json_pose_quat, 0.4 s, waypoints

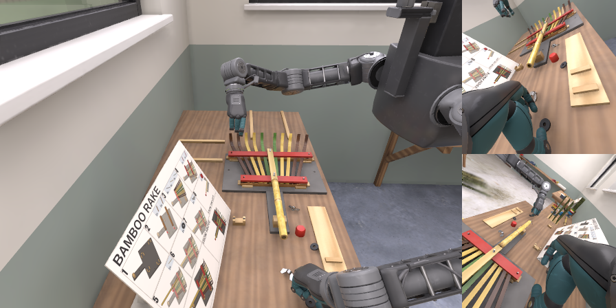R 622 -50 181, 0 0 -100, 9 100 0, 25, tips 16 19 106, 16 75 108, 6 43 74, -10 40 66. L 536 475 6, 0 0 -100, -34 94 -1, 20, tips 17 -23 107, 17 -71 108, 6 -44 74, -10 -40 66. Base. Camera 771 818 650, -11 -84 -54, -99 14 0
{"right": {"position": [0.622, -0.050, 0.181], "rotation": [0.001, -0.043, -0.999, -0.002], "gripper": 0.025, "thumb": [0.016, 0.019, 0.106], "index": [0.016, 0.075, 0.108], "middle": [0.006, 0.043, 0.074], "ring": [-0.010, 0.040, 0.066]}, "left": {"position": [0.536, 0.475, 0.006], "rotation": [0.001, -0.173, 0.985, -0.002], "gripper": 0.020, "thumb": [0.017, -0.023, 0.107], "index": [0.017, -0.071, 0.108], "middle": [0.006, -0.044, 0.074], "ring": [-0.010, -0.040, 0.066]}, "base": [0.000, 0.000, 0.000]}

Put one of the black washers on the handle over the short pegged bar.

{"right": {"position": [0.622, -0.051, 0.181], "rotation": [0.003, -0.049, -0.999, 0.001], "gripper": 0.024, "thumb": [0.016, 0.020, 0.106], "middle": [0.006, 0.043, 0.075]}, "left": {"position": [0.535, 0.476, -0.016], "ring": [-0.010, -0.040, 0.067]}}
